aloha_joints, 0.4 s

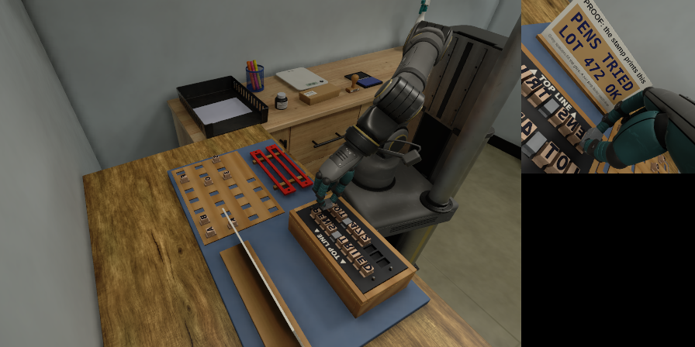R joints -12 -12 32 108 -24 53 42, 371 249 132, 7 -8 -99, 98 20 5, 0, tips 20 27 104, 18 52 105, 5 28 69. Torso joints 381. Base. Camera 601 609 550, -19 -73 -65, -96 27 -1
[-0.210, -0.202, 0.567, 1.879, -0.415, 0.918, 0.735, 0.00, 0.020, 0.027, 0.104, 0.018, 0.052, 0.105, 0.005, 0.028, 0.069, 0.381, 0.000, 0.000, 0.000]

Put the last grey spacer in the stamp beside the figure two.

[-0.336, 0.076, 0.851, 1.673, -0.770, 1.178, 1.165, 0.00, 0.020, 0.032, 0.103, 0.017, 0.048, 0.103, 0.005, 0.028, 0.069, 0.381, 0.000, 0.000, 0.000]
